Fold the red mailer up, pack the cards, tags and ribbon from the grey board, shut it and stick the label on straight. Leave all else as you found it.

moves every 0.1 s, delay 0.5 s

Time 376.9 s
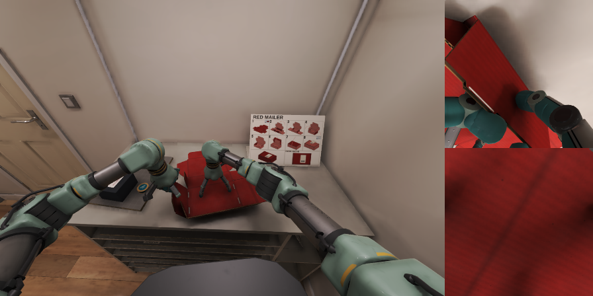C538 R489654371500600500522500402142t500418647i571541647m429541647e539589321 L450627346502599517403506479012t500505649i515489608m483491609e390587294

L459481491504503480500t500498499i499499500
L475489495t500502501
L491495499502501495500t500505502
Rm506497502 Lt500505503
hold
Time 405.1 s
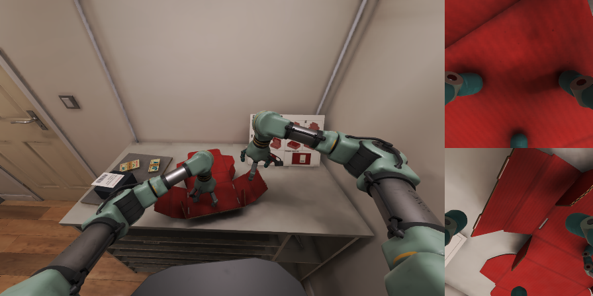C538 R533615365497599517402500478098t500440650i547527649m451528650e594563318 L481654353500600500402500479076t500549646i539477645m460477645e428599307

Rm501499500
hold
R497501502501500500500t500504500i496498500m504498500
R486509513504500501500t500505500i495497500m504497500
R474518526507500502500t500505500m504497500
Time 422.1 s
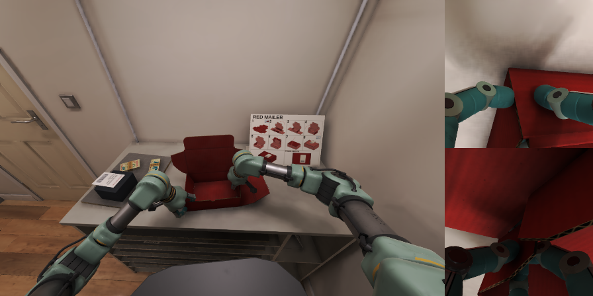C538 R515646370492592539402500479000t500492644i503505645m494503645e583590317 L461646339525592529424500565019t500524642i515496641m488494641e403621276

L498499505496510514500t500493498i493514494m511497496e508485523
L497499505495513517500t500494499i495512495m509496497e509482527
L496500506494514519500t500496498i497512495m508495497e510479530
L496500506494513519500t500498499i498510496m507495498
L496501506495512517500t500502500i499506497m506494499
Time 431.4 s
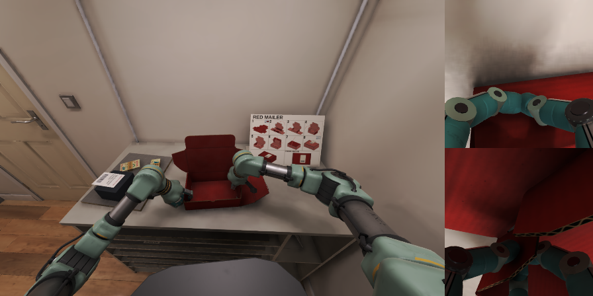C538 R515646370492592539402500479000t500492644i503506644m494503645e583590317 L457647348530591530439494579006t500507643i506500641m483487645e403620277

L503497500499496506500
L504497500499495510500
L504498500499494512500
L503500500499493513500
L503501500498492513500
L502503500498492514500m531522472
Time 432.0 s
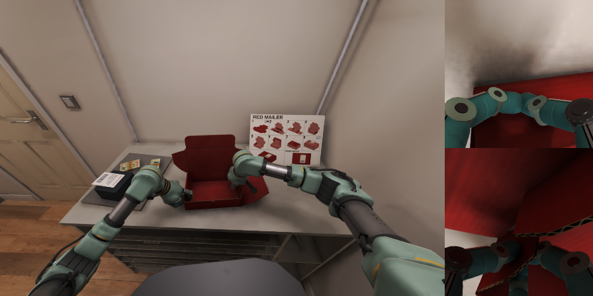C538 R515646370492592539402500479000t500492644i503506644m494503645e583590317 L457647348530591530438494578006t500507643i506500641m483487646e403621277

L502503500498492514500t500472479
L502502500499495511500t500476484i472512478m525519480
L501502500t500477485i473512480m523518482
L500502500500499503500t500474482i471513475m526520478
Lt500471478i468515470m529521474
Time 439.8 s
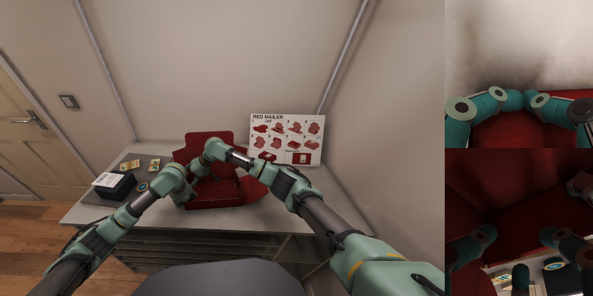C538 R462634366449586508429463440067t500456652i535521653m467521652e551591321 L457650348498597526435479574007t500510645i507500642m487489643e410615286

R538498490498504499500t500501500i512502496 L498468502499500500500i514491502m473488499
R538499490498503499500i515503495 L497459502i507495501m483494499
R538500489498503499500i519505494 L498453502m490498499
R537500487499503499500i523506494 L500454501m494502499e492464521
R538497490499504499500i511503497 L502462500498497499500m505505501e496467519
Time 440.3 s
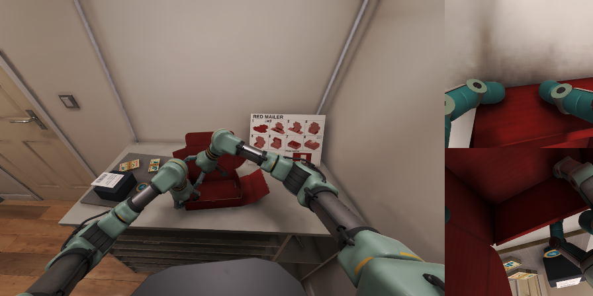C538 R471625364449585510426463443127t500425647i555537649m436537647e560586322 L459647347499598522444481581054t500534646i526487645m464477646e410613289

R538496491499504499500i498499501 L510474504494488498500m515507502e508470522
R538496492498505499500i493498503 L519482510491477497500m517508502e520469527
R537497491498505500500 L527488515487469496500m515507501e530469530
R537497492498505500500 L532491517487466495500e536471529
R537497491499504500500 L537498520488468496500m505503500e544480525
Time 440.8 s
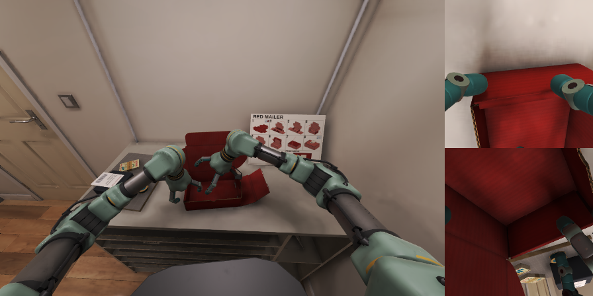C538 R486625360451586511423462448136t500426647i570539644m436537647e575586320 L458632347499598522445481581081t500541646i536480647m443469645e406601296

R537496491499504499500 L540508521490474497500
R537496491499504499500i499500500 L539524521494483498500
R537496492498505499500 L534540518497491499500m501500500
R536497493498505499500 L523553512
R536498493498506499500 L512560505
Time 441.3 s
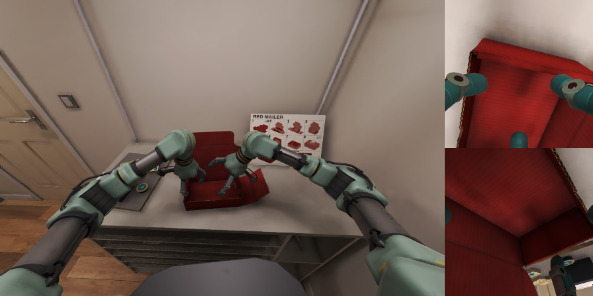C538 R501624357452587512420462455132t500426647i565537646m436537647e588585315 L466626352498600508420494560067t500541646i536480647m462479647e412589306

R536499494498506499500e524499483 L503554501
R536499495498507499500 L500542499
R536500496498507499500 L499527498
R537501497498508499500 L499518498
R537502498497508499500 L499512498
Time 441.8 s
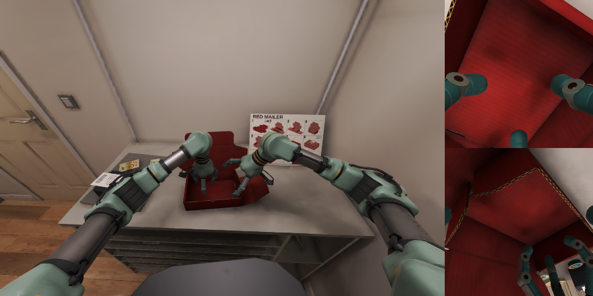C538 R516623355453587514416462461132t500426647i564537646m436537647e600583309 L480639359500600499410500543066t500541646i536480647m464479647e430591310

R537503498497509499500 L498511498
R536504499497509499500 L498511498
R536504500497509499500 Li499499501
R536504501497509499500
R536504501497509498500 Li498498501
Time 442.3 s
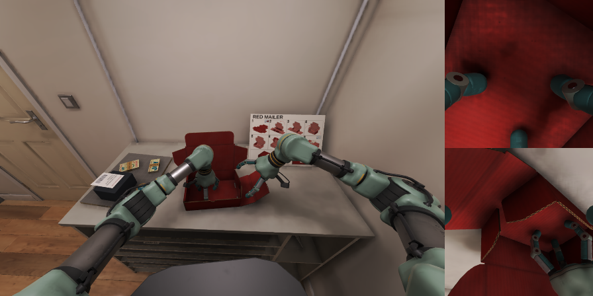C538 R532624354456588516412462471132t500426647i564537646m436537647e612581300 L481653360500600500410500544066t500541646i536480646m465480646e435601306

R536504501497509498500 Lt500501501
R536504500497509499500 Li498498502m499499502
R536505500497509499500 Li497498502m498499502
R535509500497509499500 Lt500502501
R527518500498508499500
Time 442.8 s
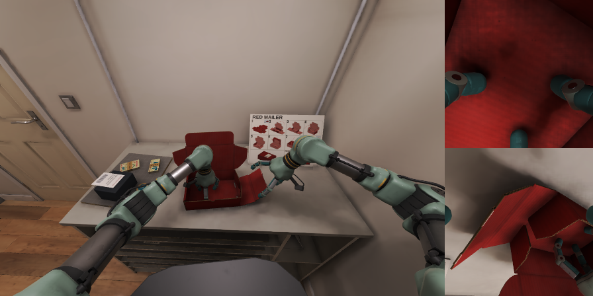C538 R546625354459589518409462483132t500426647i564537646m436537647e619580296 L481653361500600500410500544066t500541646i537480646m465480646e436601307

R517528500498506499500
R504535499 Li496498502
R496537499 Lt500502501m497499502
R494528499 Li496497502
Lt500503500m497498501
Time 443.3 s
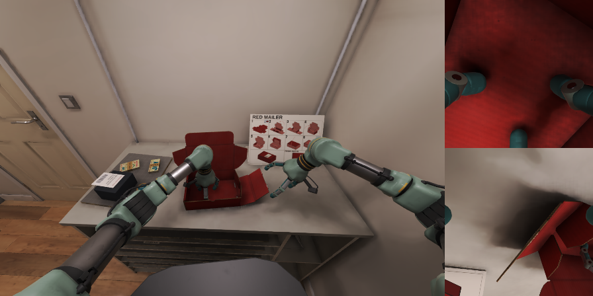C538 R560628354462591519407463496132t500426647i564537646m436537647e625577289 L480653361500600500410500544066t500540647i537480646m465480646e436601307

Lt500503500
Li495497501m496498501
hold
hold
R489501502495501497500t500508500i492496500m507496500 Li495497501
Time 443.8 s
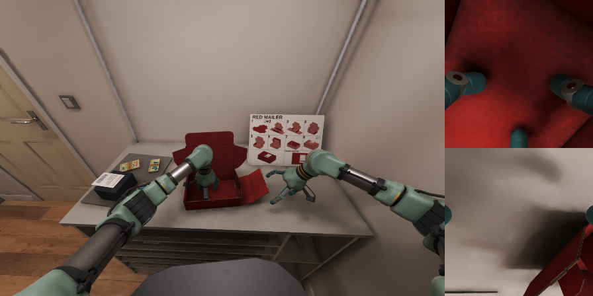C538 R562641354464591519407463500132t500426647i564537646m436537647e625582287 L480653361501600500410501544065t500540647i537480647m465480647e436601307

R479502503492501495500t500512500i489494500m510494500 Lm496498501
R470499500504500500500i489494500m510494500
R466494495520499507500t500507500i490494500m510494500 Lt500501500m496498501
R463490490532499511500t500504500i489494500m510494500
R458487486535499511500t500504500i489494500m510495500 Li494497500m495498501
R451488484531502509500t500506500i490494500m511495500 Li494497501
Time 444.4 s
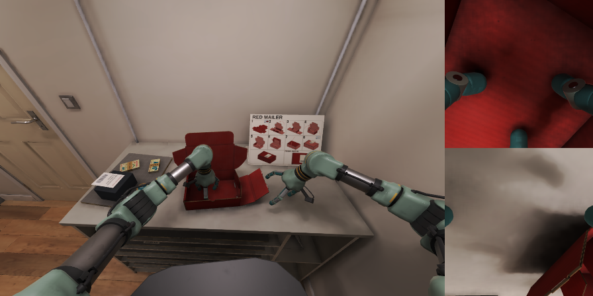C538 R561642354465592517407464501124t500430647i560535647m439535647e624583287 L480653362501600500410501544067t500542647i537480647m465480647e436601308

R445490483525506507500t500508500i490494500m511495500
R443493485519511504500t500509500i491494500m511495500 Lm495498502
R446494489515514501500t500509500i496497500m505498500e456558506 Lt500500501
R452495492512514499500t500508500i496498500m505498500e449555510
R457496494509512497500t500511500i498499500m504499500e448547512 Li494497501
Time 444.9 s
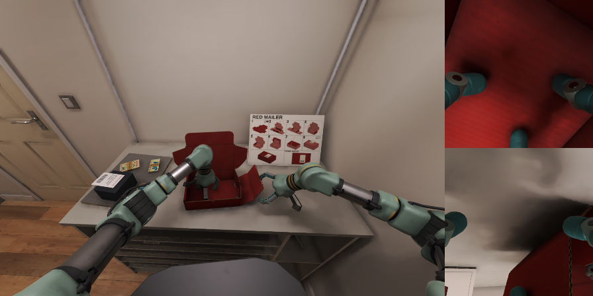C538 R547640353458581542410458490093t500441647i544526646m454526647e624588284 L480653361500600500410500544067t500542647i536480646m465480646e436601308

R461497497505507496500t500502499i496498499m506498499
R460498500500502496500t500506499i494503500m512495498
R461502504491494495500t500510498i491507500m516493496 Lt500499500
R469505508482489492500t500509499i490503500 Lt500498499
R481508511475485489500t500501501i505507503m497506502 Lm495496502
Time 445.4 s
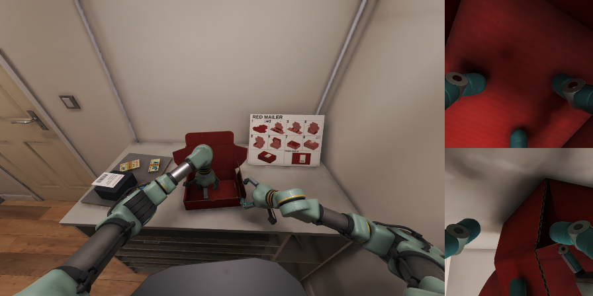C538 R527637348464567565410458493067t500454647i533516646m463520647e613607283 L480653362500600500410500544067t500542647i536479647m465479647e436600308

R489509512471483487500i508510504m492509503 Li499499501
R493509511470485484500t500497501i511513504m490511503 Li500498501m496494502
R495506507472487480500t500499500i504508501m493507501 Li501498501
R498504504476487478500t500501500i499503500 Li501499501m495493501
R499503503481486478500i496499499m500501500 Lt500501500i501499501
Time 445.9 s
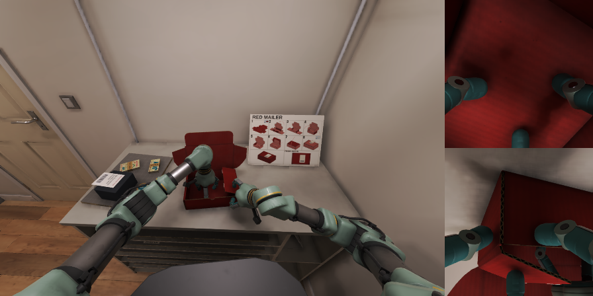C538 R514637348467574559407464493044t500466645i527507643m474511644e598614292 L480653362500600500410500544065t500542647i532478646m464482647e436601308

R502505503485483480500t500507499i491495498m508494499 Li502500501
R503507504488482484500t500509498i489493497m513491497 Li502500502m495493502
R503506503492486489500t500509498i490494497m514491497 Lt500502501i503501502
Rt500509498i491494498m513492497 Lm495492502
Rt500506499i495496499m505496499 Li504501502
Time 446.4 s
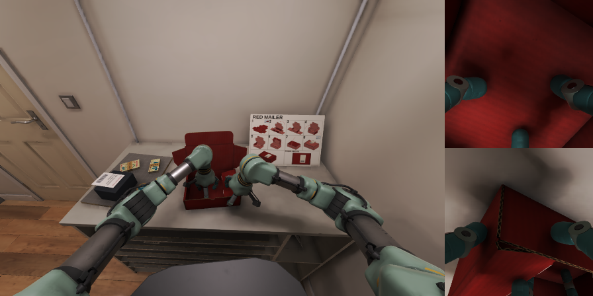C538 R512641350480595523403483485067t500460647i535521647m463523647e588599309 L481653362501600500410501544064t500540646i533478646m464481646e436601307

Rt500504500i498497500m499500501 Li505501502
Rt500502500i500498500m495502502
Rt500501500i501498500m494502502 Li506501502
R500502502499495498500t500505499i496495498m500498500
R502505504499487495500t500510497i489492496m510493497 Li507500502
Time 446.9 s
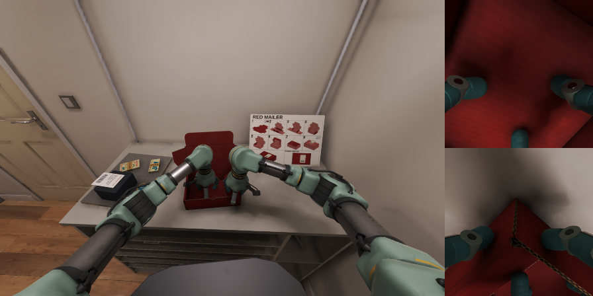C538 R513643350494600508405497468047t500466646i526516645m475516645e580592317 L481653362501600500410500543065t500541647i533478646m464480647e436601307

R504507505499477493500t500515495i484490493m516489493 Lm499496501
R506509503499468494500m515491494e494508498 Li508500502m500497501
R509510500500461495500t500514496i483487493m511494496e500513494 Lm501499501
R511510497500455497500i485485493m504498500 Li509499503m502500501
R512510495501452497500i488484493m501500501 Lt500496499i500501501m503502500
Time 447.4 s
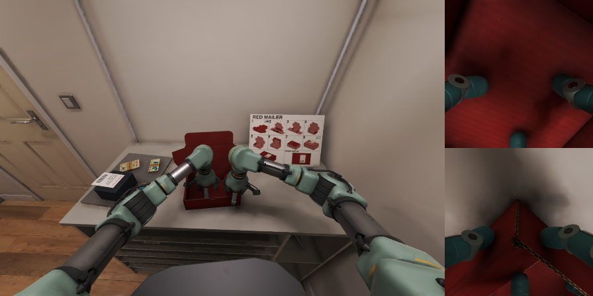C538 R513643350495600507406498466049t500467646i527515645m471517646e579592317 L481653362501600501410500543068t500542647i533480646m461477647e436601307

R513508497502450497500i492483494m501500501 Lt500492498i494504499m508506498
R511505501504456497500 Lt500489497i489506497m513508497
R509503507506469498500t500507498i498485497m504500499 Lt500492499i491505498m512507498
R506503510508485499500t500508498i503483498m507501498 Lt500497500i495503500m507504500
R502502511510499501500t500506498i500489498m512498495 Lt500501501i502500501m503502501
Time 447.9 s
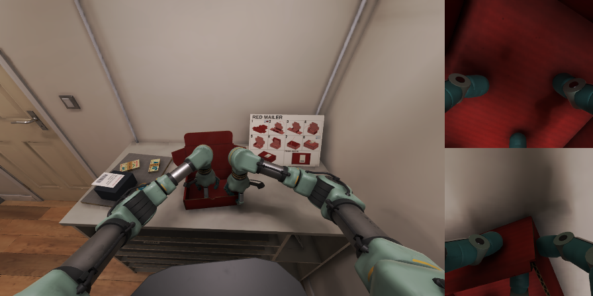C538 R516646350500600505432504427028t500476643i517515643m484510642e578594317 L481653362501600501410500543069t500543647i534481646m461476647e436601307

R500502508512507502500e503513491 Lt500503501i505498502m501501501
R500501506514511502500e504514490 Lt500504501i506497502m500499501
R500501504512510502500 Li507496502m499498501
R501500504i498489499m509496496 Lt500504501
Li507496502m498497501
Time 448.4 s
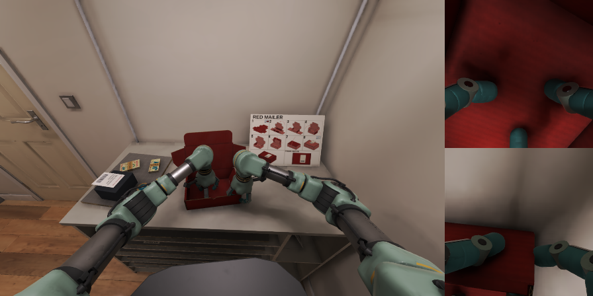C538 R519647351498599511469510406027t500477644i509516641m479508644e582597313 L481654362500600501410500544051t500534645i526484644m468482645e436601307

Ri497490499 Lm498497502
Li507496503m498496502
Ri496491498 Li507496502
Rt500504499i496494499m506497498
R500500502501499500500t500501500i499498500m502499500 Lt500504502
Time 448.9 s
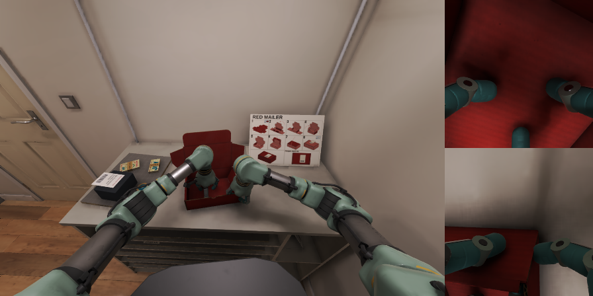C538 R519647352497597524457520412025t500478643i512515641m482509643e583601311 L481654362500600501410499544052t500536645i527484644m468484644e436601307

R500499501500498500500t500499500i501500500m499500500
R500500500499496499500t500498500i502501501m498501500
R501500500499494499500t500496500i503501501m497502500 Lt500504501
R502501500499493498500
R502501500499492498500t500497500i502500500
R503501499499492498500t500499500i502500500
R503501500499493499500i501500500
R502501502m501502500
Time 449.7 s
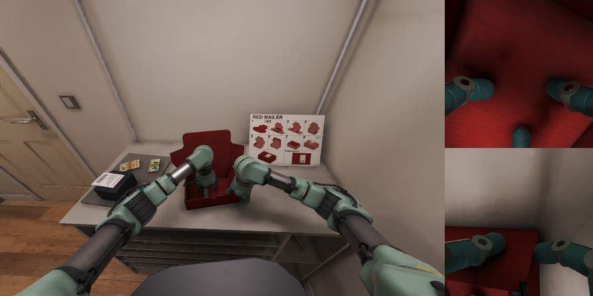C538 R519647352497597524459520411028t500477644i512517641m480510643e583601310 L481654362500600501410499543054t500536645i529483644m468484645e436601307

R501502506500499500500
R500502509501503501500m503502500
R499501512502505501500m503501500
R499501513503506501500i499499499m503500499
R499501514503505501500i497497499m502498499
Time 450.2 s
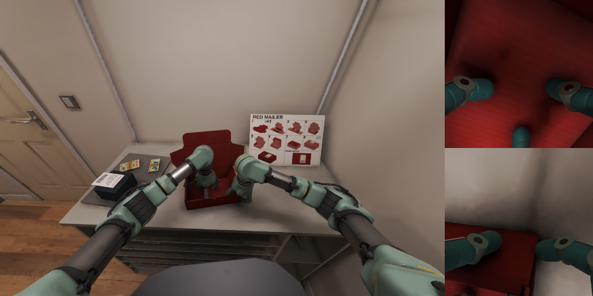C538 R519647352497598522468520407035t500473644i516517642m476510644e584600310 L481654361500600501410499543054t500536645i529483644m468484645e436601307

Ri495495498m502496499
R499500507i492495498m503495499
R499499503501502500500i492497497m503494498
R500499502t500501500i492498497m504493498
Ri491498497m504492498
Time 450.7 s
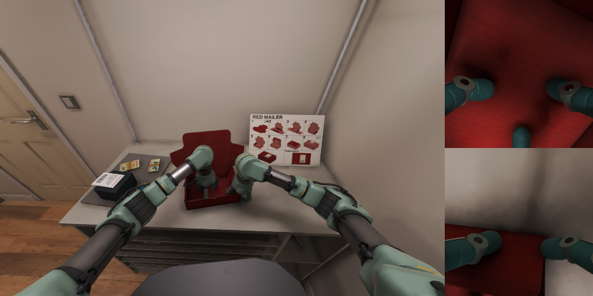C538 R519647355496597522466520408039t500473644i520521643m477515644e583601311 L481654362500600501410499544054t500536645i529483644m468484645e436601307

Rm504492498
Rt500497503i502497503m496498502
Rt500499503i503497504m495501503
R501498502t500500502i504497504m495502503
R502499500500500501500t500504501i500497502
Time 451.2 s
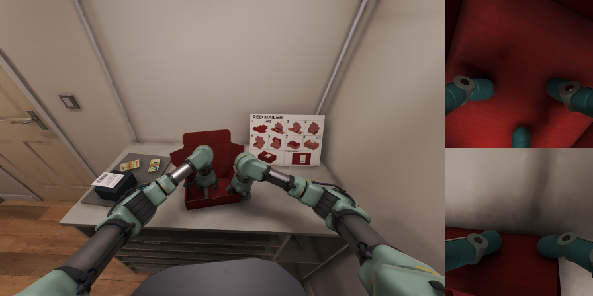C538 R519648357496597524463521409037t500473644i519517642m477516644e582601311 L481654361500600501410499543054t500536645i529483644m468484645e436601307

R502499500500500502500t500505500i498497501
R502499499499500503500t500505500i496497500
R501499500499500505500t500506500i495497500
R501500499499500506500t500505500i495497500
R501500500499500508500t500505500i495497500
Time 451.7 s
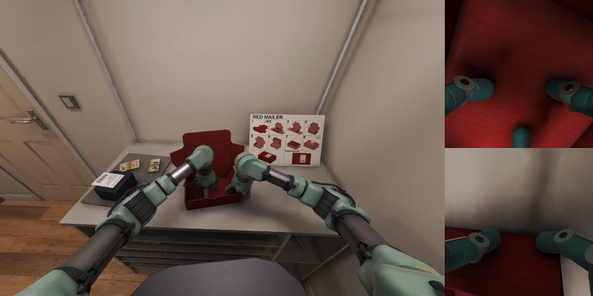C538 R519648358496597524463521410041t500473647i522514646m472516646e582601311 L481654361500600501410499543054t500536645i529483644m468484645e436601307

R501499500499500508500t500505500i495497500
R501499500498500509500t500505500i495497500
R501499500498500509500t500505500i495497500
R501499500498500509500t500505500i494497500
R501498500499500509500t500505500i494497499m502499499
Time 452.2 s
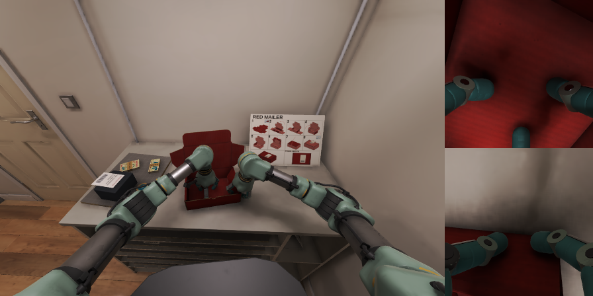C538 R520648358491597523462518409034t500481647i518510647m469517647e585602309 L481654361500600501410499543054t500536645i529483644m468484645e436601307

R500498500499500508500t500500499i493497499
Ri492497498
Rt500499499m502499499
Rt500513495i484492490m516491495
R499499500t500525486i470485475m532482485
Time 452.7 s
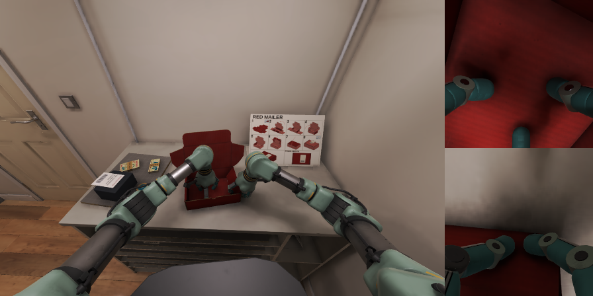C538 R520648358480596521460512409026t500487647i512506648m468518647e588603306 L481654361500600501410499543054t500536645i529483644m468484645e436601307

Rt500533476i461480458m544475471
Ri463481460m538478473
Rt500526481i465482466m532481478
Rt500522486i469485473m526484483
Rt500525483i466483468m530482480
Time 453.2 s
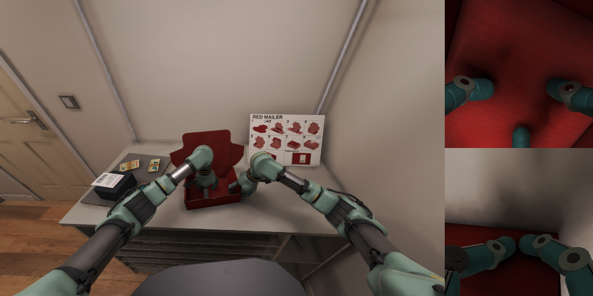C538 R520647358473594520459508409021t500489646i509502648m469518647e590604304 L481654361500600501410499543054t500536645i529483644m468484645e435601307

R498498499501501500500t500527480i464481463m533480476
R498498499501502498500t500529478i462481460m535479473
R497498498502503497500i462480460m535478473
R497498499502503496500
R497499499502503496500
R498499499502503496500
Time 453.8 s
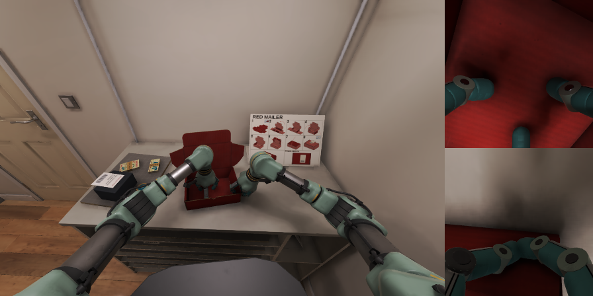C538 R520648358474594520459508409009t500495644i506501646m478514645e590604304 L481654361500600501410499543054t500536645i529483644m468484645e436601306

R498499499502503496500
R498500499502503495500t500529478e491502503
R498500499502503495500
R498501499502504494500
R498502499502504493500i462479460
